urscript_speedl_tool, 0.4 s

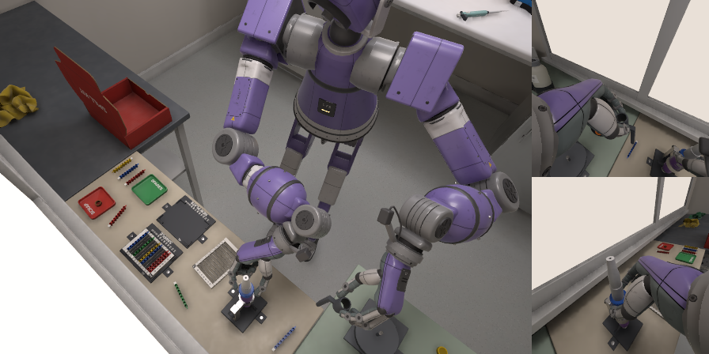R -14 773 203, -17 78 -61, -96 0 27, 23, tips 15 20 124, 15 73 125, 6 44 74, -10 41 66. L 180 658 145, -66 75 -7, -10 1 99, 20, tips 15 -29 125, 21 -64 125, 4 -65 125, -12 -60 122. Base. Camera 1737, 3 83 55, 100 -4 0

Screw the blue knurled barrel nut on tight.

speedl(in_tool([0.001, 0.002, 0.002, 0.95, -0.01, -1.18]), a=5) # right
rq_move(186) # right
set_thumb([-0.001, -0.010, 0.001]) # right
set_index([-0.001, 0.009, 0.001]) # right
set_middle([0.000, 0.000, 0.000]) # right
set_ring([0.000, -0.003, 0.000]) # right
speedl(in_tool([0.000, 0.000, 0.000, 0.00, 0.00, 0.00]), a=5) # left
rq_move(241) # left
set_thumb([0.000, 0.000, 0.000]) # left
set_index([0.000, 0.000, 0.000]) # left
set_middle([0.000, 0.000, 0.000]) # left
set_ring([0.000, 0.000, 0.000]) # left
set_base([0.000, 0.000, 0.000])
